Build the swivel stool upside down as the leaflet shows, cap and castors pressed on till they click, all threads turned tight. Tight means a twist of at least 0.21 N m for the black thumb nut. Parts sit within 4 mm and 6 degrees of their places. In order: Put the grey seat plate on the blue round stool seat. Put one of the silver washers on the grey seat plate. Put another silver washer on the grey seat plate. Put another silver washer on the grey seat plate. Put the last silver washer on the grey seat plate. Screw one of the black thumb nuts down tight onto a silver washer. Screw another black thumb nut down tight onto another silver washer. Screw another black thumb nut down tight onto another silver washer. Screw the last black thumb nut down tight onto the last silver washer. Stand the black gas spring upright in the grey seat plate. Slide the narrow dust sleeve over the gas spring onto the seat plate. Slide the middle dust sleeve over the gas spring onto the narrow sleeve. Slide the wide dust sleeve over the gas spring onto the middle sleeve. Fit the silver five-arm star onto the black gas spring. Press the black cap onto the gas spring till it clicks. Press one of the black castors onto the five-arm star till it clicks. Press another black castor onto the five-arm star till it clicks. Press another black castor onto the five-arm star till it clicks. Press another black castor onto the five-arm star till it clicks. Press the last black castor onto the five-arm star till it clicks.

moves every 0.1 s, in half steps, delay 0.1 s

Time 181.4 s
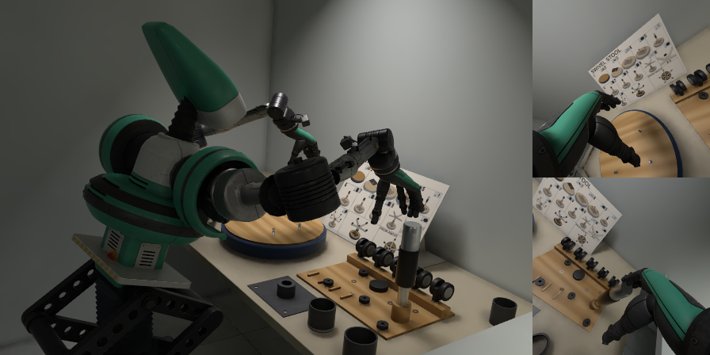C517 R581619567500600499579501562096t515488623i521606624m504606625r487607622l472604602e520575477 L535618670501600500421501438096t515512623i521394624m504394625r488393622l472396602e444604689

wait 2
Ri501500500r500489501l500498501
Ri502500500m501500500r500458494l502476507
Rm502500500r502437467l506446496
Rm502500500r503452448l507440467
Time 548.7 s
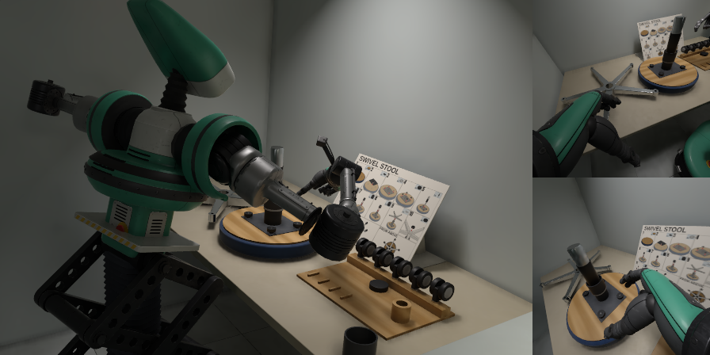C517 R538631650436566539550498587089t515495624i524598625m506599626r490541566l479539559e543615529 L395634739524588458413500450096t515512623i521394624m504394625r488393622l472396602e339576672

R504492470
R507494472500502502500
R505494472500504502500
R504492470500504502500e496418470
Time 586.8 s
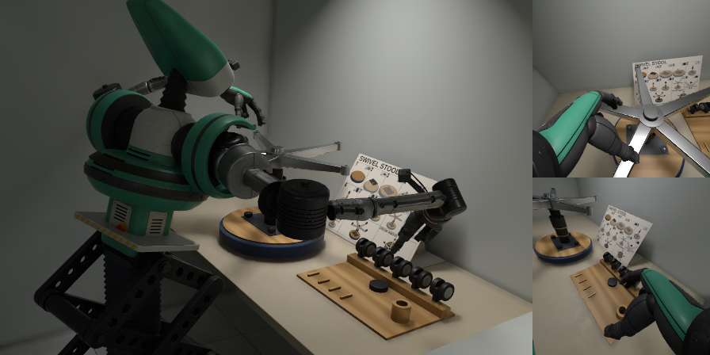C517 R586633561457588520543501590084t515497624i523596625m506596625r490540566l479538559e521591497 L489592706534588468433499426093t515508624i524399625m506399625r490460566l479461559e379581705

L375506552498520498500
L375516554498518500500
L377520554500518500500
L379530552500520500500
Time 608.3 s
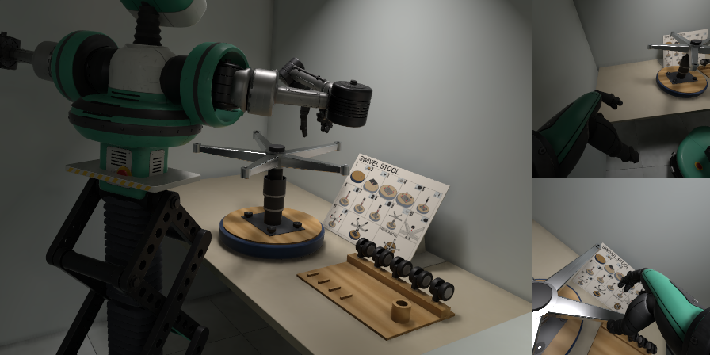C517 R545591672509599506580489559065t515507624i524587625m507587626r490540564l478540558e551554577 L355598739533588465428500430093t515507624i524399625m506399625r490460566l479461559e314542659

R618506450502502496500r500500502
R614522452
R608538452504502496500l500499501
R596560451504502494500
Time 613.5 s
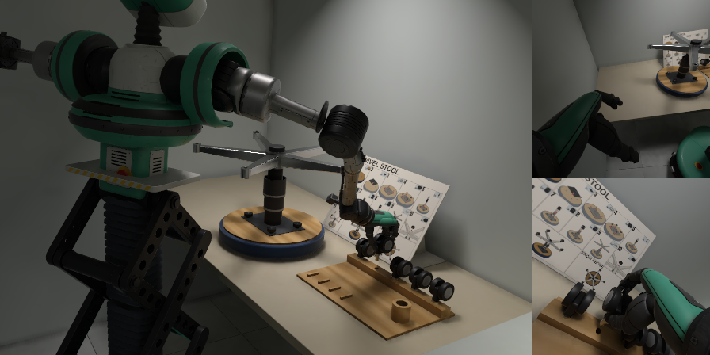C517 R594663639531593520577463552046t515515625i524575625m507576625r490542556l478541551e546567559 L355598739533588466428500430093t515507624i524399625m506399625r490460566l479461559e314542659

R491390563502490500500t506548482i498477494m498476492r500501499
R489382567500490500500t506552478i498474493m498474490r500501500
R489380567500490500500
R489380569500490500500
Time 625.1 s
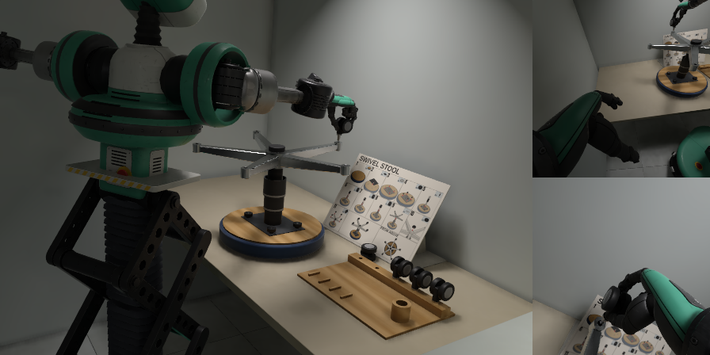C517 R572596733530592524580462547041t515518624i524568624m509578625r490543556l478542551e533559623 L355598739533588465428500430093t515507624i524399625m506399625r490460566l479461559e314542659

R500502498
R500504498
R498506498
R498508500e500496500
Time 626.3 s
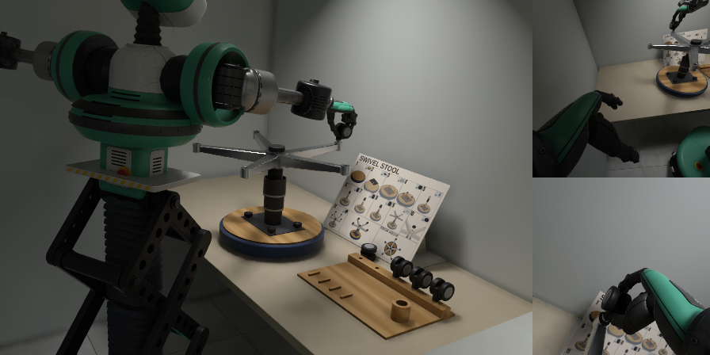C517 R572601733530592524580462547041t516518624i524568624m509578625r490543556l478542551e533560623 L355598739533588466428500430093t515507624i524399625m506399625r490460566l479461559e314542659

hold
R500504500
R502512502500500502500
R504518502498500504500
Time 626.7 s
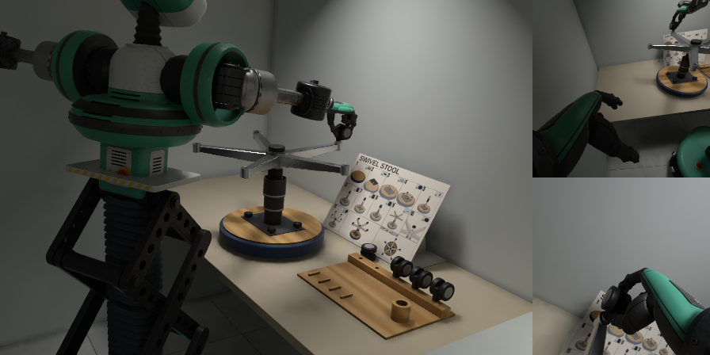C517 R572602733530592524580462547041t516518624i524568624m509578625r490543556l478542551e532560623 L355598739533588466428500430093t515507624i524399625m506399625r490460566l479461559e314542659

R506522502
R504522504498500502500
R502524504498500502500
R502526502498500504500i500485496m496467486
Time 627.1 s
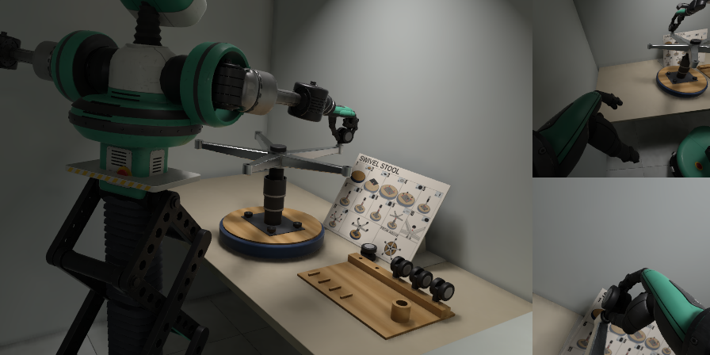C517 R573605734528593523581464547041t516519624i524570625m509579626r490543556l478542551e531561625 L355598739533588466428500430093t515507624i524399625m506399625r490460566l479461559e314542659

R502528502498500504500
R498526502
R500528500
R500532498t503545480i499482495
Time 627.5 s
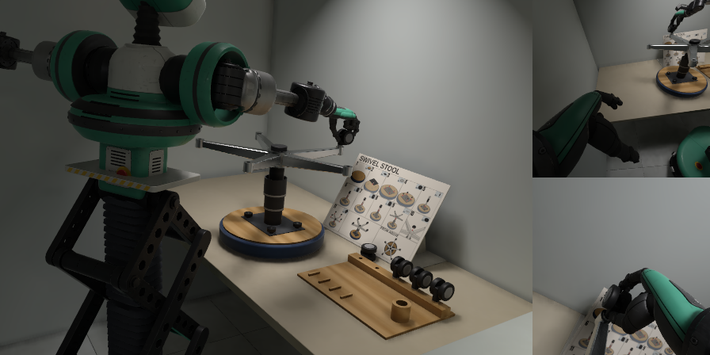C517 R574607734527594523581465547041t517521624i524571625m506581626r490543556l478542551e529562626 L355598739533588466428500430093t515507624i524399625m506399625r490460566l479461559e314542659

R500534498496500502500t504546480i497478493m500469489
R500534498
hold
hold
R498500498498502500500
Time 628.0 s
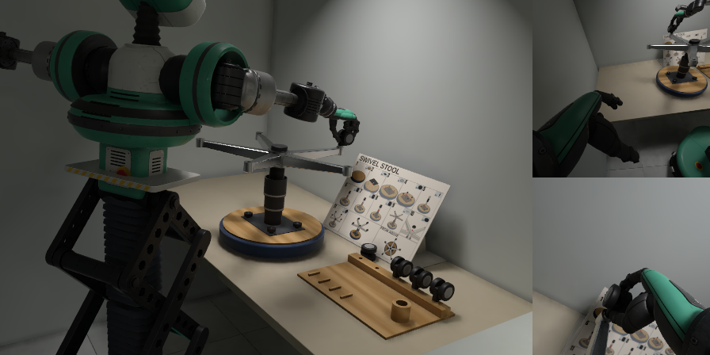C517 R574608734527594523581465548041t517522623i522573625m507582626r490543556l478542551e529562627 L355598739533588466428500430093t515507624i524399625m506399625r490460566l479461559e314542659

R492494492500502498500
R488486491
R490478491500502496500
R490478495
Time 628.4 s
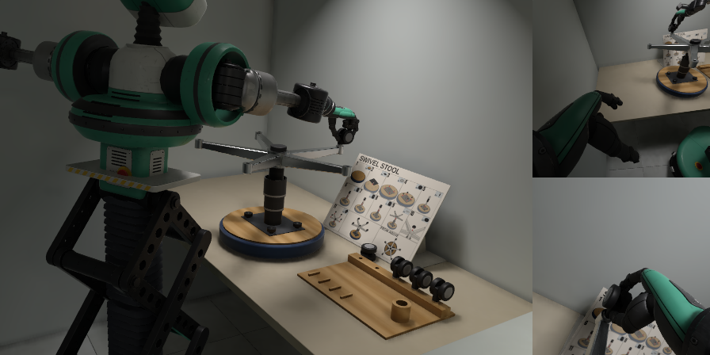C517 R573606733528593523581464547041t516522624i522572625m507582626r490543556l478542551e531562625 L355598739533588465428500430093t515507624i524399625m506399625r490460566l479461559e314542659

hold
hold
R500500500500500502500
hold
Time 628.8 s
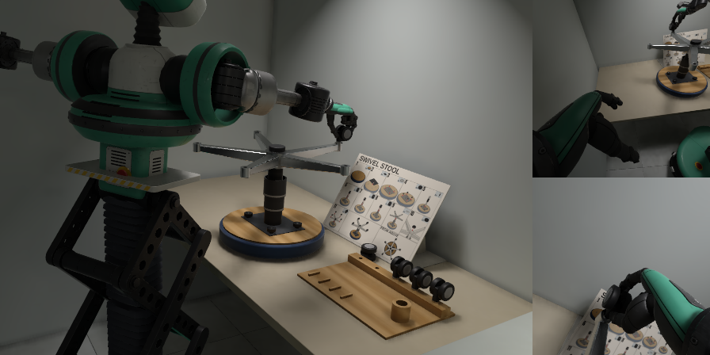C517 R571603733530593523580463546040t516521624i522571625m507581626r490543556l478542551e532561624 L355598739533588466428500430093t515507624i524399625m506399625r490460566l479461559e314542659

hold
R500502498t503537487i500484496m499477494
Rt501513498i500495499m500492499
Rt500499500i500501500m500501500
R500496500t500499500
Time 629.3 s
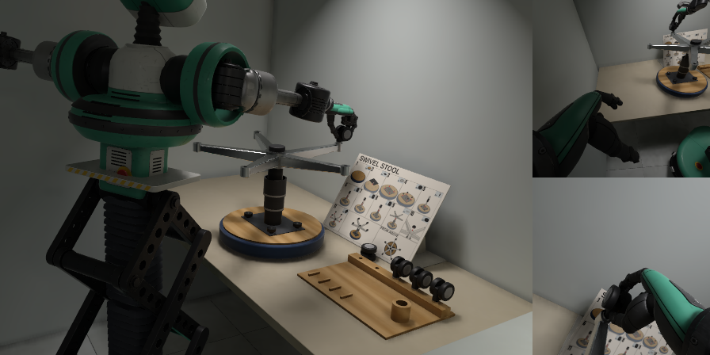C517 R572603733529593523580463546042t516520624i523571625m507581626r490543556l478542551e532561624 L355598739533588466428500430093t515507624i524399625m506399625r490460566l479461559e314542659

R500480500t500499500i499502500m500501500
R500462498t500499500i499502500m500501500
R503444490502502500500t500495499i500506500m500505500r500499501l500499501
R509438476502504500500t499488499i501511500m500510499r500499502l500500503
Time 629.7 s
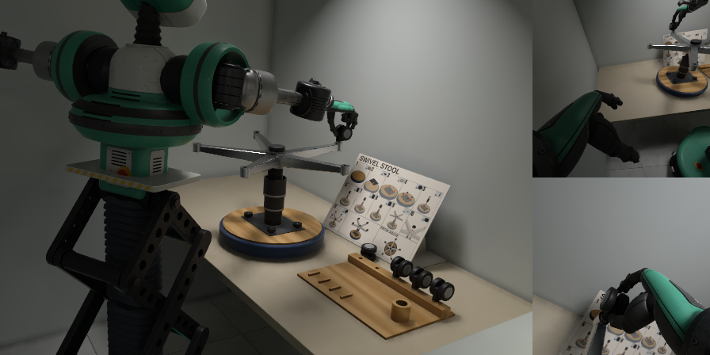C517 R571599733529593523581463546047t516517624i522573625m507583626r490543556l478542551e532560623 L355598739533588465428500430093t515507624i524399625m506399625r490460566l479461559e314542659

R517438443504510502500t499489500i502512500m499509499r500498506l500499504e541476450
R528438412508518504500m499504500r500499504l501498506
R535438392510522503500t499499500m500499500r500499507
R536436384510522503500m500497500l500500502
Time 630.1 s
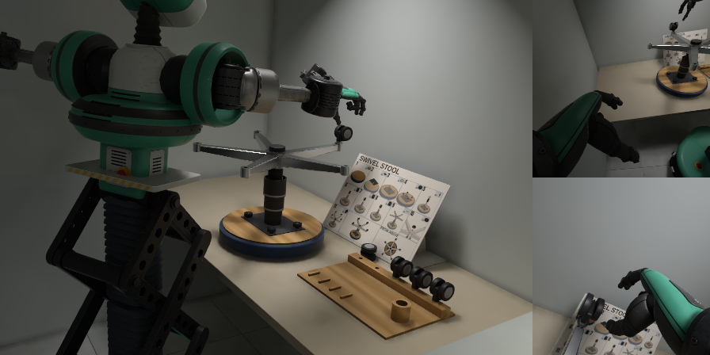C517 R575587722530592524584462539069t515506624i523586625m506593625r490541561l478541556e540556613 L355598739533588465428500430093t515507624i524399625m506399625r490460566l479461559e314542659

R536436382510524505500t500501500m500496500r500499503l500500502
R536436382510524505500r500500501
R536436382510524505500m500498500e521478411
R536440382510524505500l501499501e515476411
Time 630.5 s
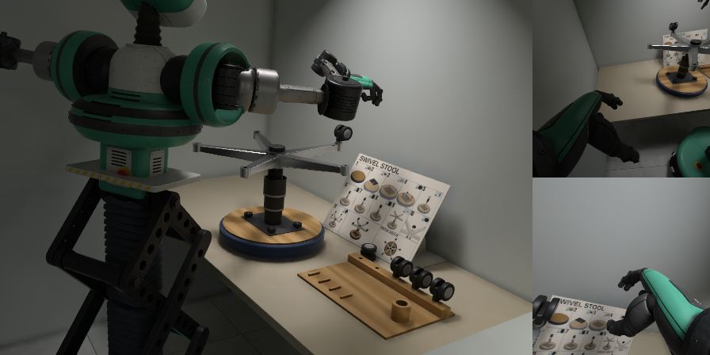C517 R583573698532591527590462521067t515506624i524587625m506589625r490540565l478540559e549553594 L355598739533588465428500430093t515507624i524399625m506399625r490460566l479461559e314542659

R536450378512528505500e509478409
R532470372512530505500
R524502373510524503500
R514540381504516502500
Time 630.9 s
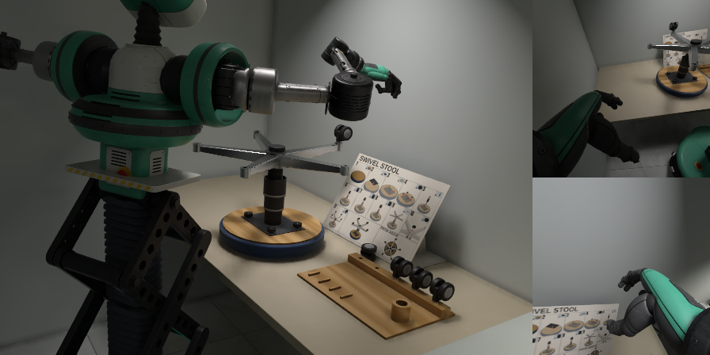C517 R590563672534589529593464499066t515506624i524587625m506588625r490540566l479539560e551549574 L355598739533588465428500430093t515507624i524399625m506399625r490460566l479461559e314542659

R501582404498504502500
R490608428496492500500
R482626453494488498500
R478630467494490498500
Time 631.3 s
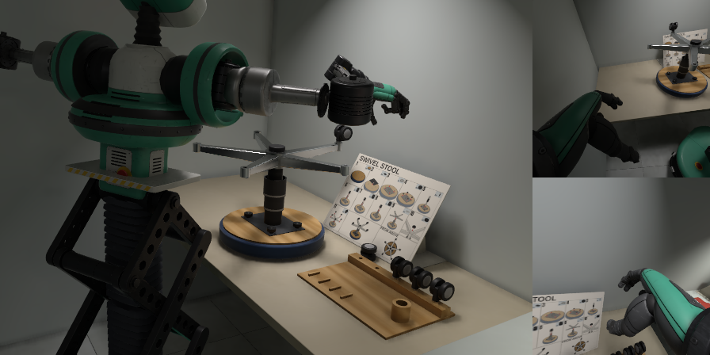C517 R591577652535589529593465496066t515506624i524587625m506588625r490540566l479539560e547548552 L355598739533588466428500430093t515507624i524399625m506399625r490460566l479461559e314542659

R475632475494490500500
R477632475494490500500
R477632473494490498500
R477632473494490498500
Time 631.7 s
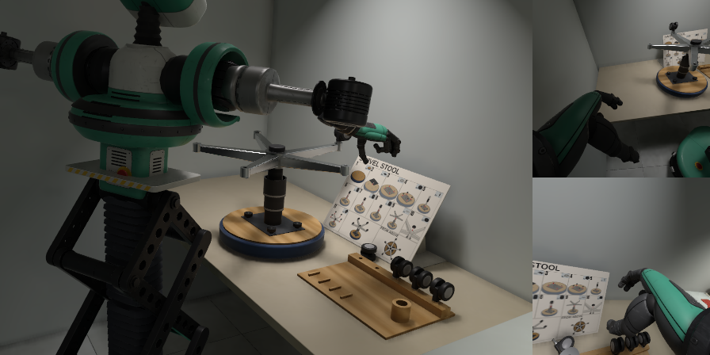C517 R586605646534590528593464505066t515506624i524587625m506588625r490540566l479539560e545549547 L355598739533588465428500430093t515507624i524399625m506399625r490460566l479461559e314542659

R477632475496490498500
R475632477496490500500
R477632479494490500500
R479632487494490498500e508546544
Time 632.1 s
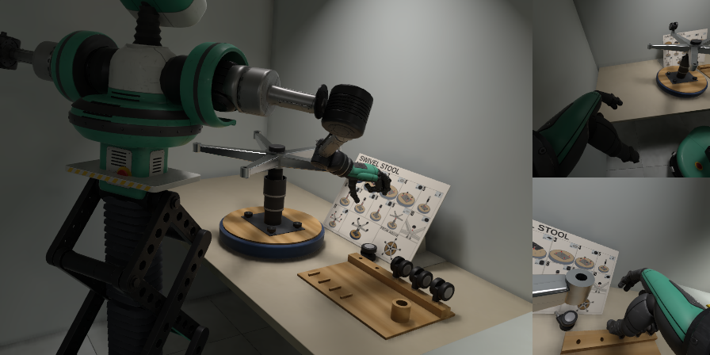C517 R581633640532590528592463513066t515506624i524587625m506588625r490540566l479539560e546555550 L355598739533588466428500430093t515507624i524399625m506399625r490460566l479461559e314542659

R480632505494490498500e505562558
R485622523496492498500e499572568
R488602535504510502500e492574573
R496568546514528503500
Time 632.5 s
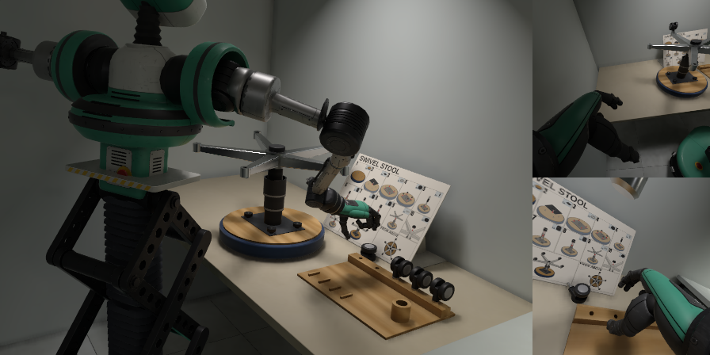C517 R577661641531591526590463521066t515506624i524587625m506588625r490540566l479539560e547567561 L355598739533588466428500430093t515507624i524399625m506399625r490460566l479461559e314542659

R499544554520542505500
R503528560522550507500
R505518562522548509500
R505510562520542507500
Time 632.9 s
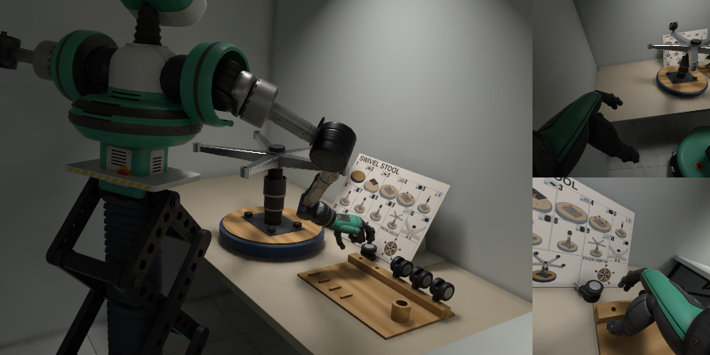C517 R576672652535589530593465492066t515506624i524587625m506588625r490540566l479539560e542581577 L355598739533588466428500430093t515507624i524399625m506399625r490460566l479461559e314542659

R505504552514532505500
R504502536508522504500
R503500518
hold
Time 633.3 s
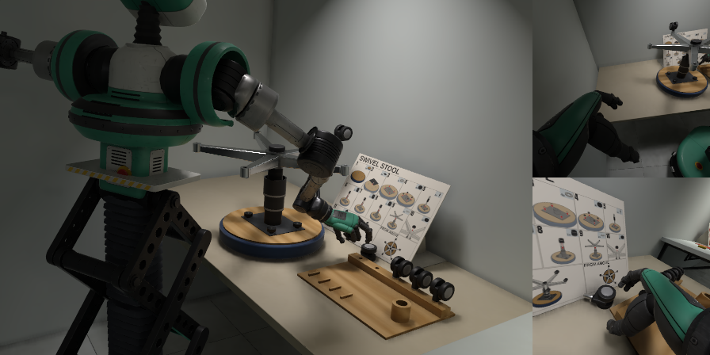C517 R578674663539587530590472466066t515506624i524587625m506588625r490540566l479539560e537588589 L355598739533588465428500430093t515507624i524399625m506399625r490460566l479461559e314542659

hold
hold
hold
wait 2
R512504503502502500500
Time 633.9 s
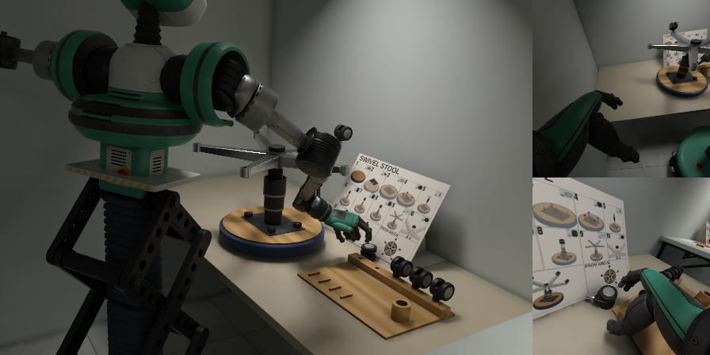C517 R578674663539587530590472465066t515506624i524587625m506588625r490540566l479539560e537588590 L355598739533588466428500430093t515507624i524399625m506399625r490460566l479461559e314542659

R528510507502504502500
R547520514e490504531
R557526517500504504500
R549532514500504502500
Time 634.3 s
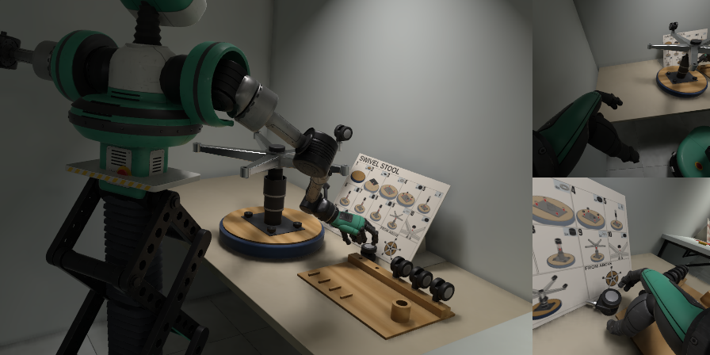C517 R585677665539587530589473464066t515506624i524587625m506588625r490540566l479539560e535589593 L355598739533588466428500430093t515507624i524399625m506399625r490460566l479461559e314542659

R530534506502504502500
R512534501
R502528500
R498518500
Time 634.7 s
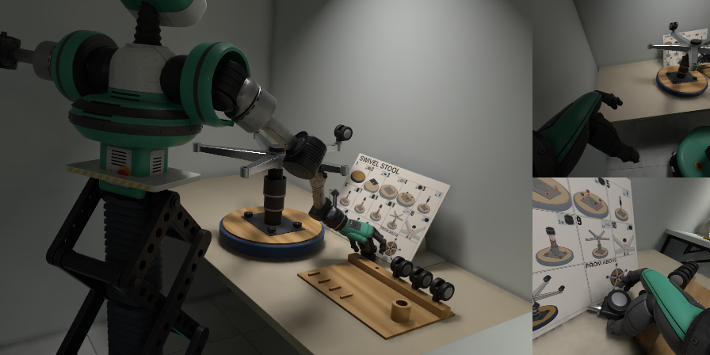C517 R591684667538588530589475461066t515506624i524587625m506588625r490540566l479539560e529593601 L355598739533588466428500430093t515507624i524399625m506399625r490460566l479461559e314542659

hold
hold
hold
Rt500507500i500493500m500494500
Rt500512500i500488500m500489500
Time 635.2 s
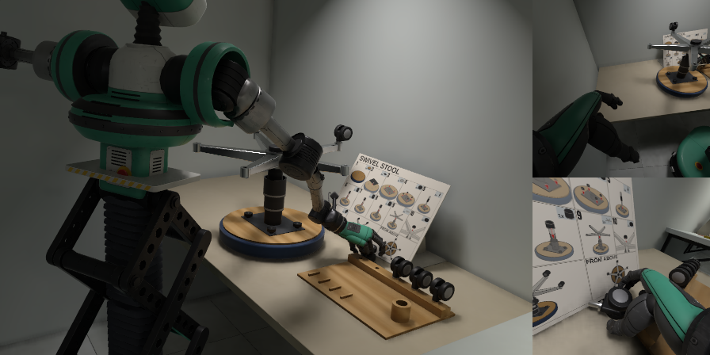C517 R590686667538587530589475461066t515507624i524587625m506587625r490540566l479539560e527594603 L355598739533588466428500430093t515507624i524399625m506399625r490460566l479461559e314542659

Rt500513500i500487500m500488500
Rt500511500i500488500m500488500
Rt500498500i500501500m500488500
Rt501506499i499496499m500498499
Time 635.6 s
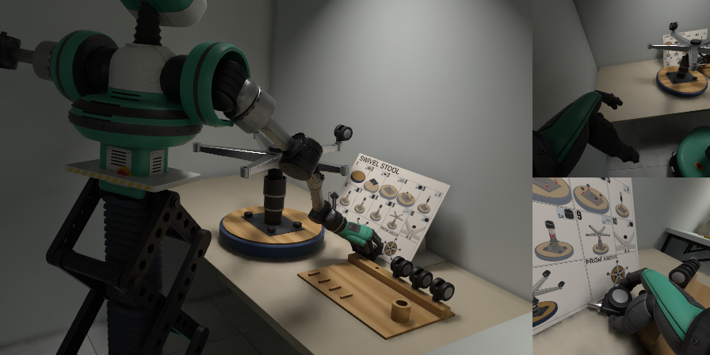C517 R590686667538587530589475461046t515515625i524578626m506573626r490540566l479539560e527594603 L355598739533588466428500430093t515507624i524399625m506399625r490460566l479461559e314542659

Rt502524495i498488498m500495497r500500498l500500498
Rt503540488i498480496m499490495r500500497l501500497
Rt504541486i498478495m499486494r500500497
Rt504542486i498474494m499482494r500500497l501501497
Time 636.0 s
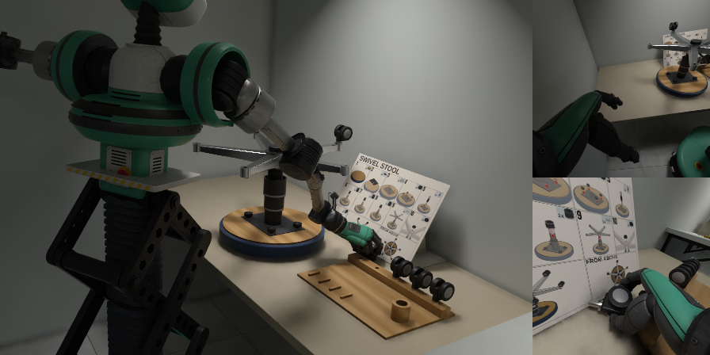C517 R590686667538587530589475461042t515518624i524578625m506572625r490540563l479539558e527594603 L355598739533588465428500430093t515507624i524399625m506399625r490460566l479461559e314542659

Rr500500497
Rr500500497l500500498
Rt505542485r500500497l500500498
hold
R500498500r500501497l500501498
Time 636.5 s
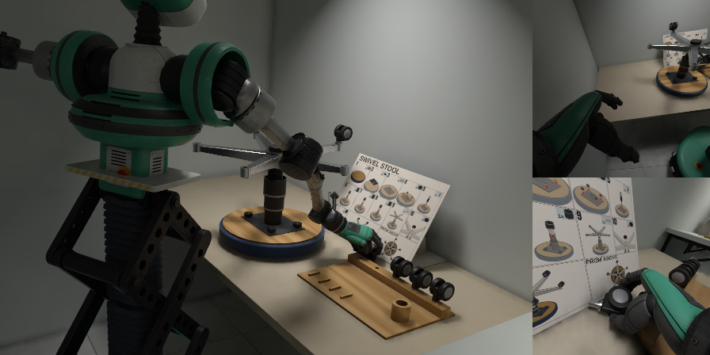C517 R590686667538587530589475461042t515518624i525577625m506571625r490540559l479540554e527594603 L355598739533588466428500430093t515507624i524399625m506399625r490460566l479461559e314542659

R500484500
R502464500
R508448494498498498500r500501499l500501499
R515442481496496496500
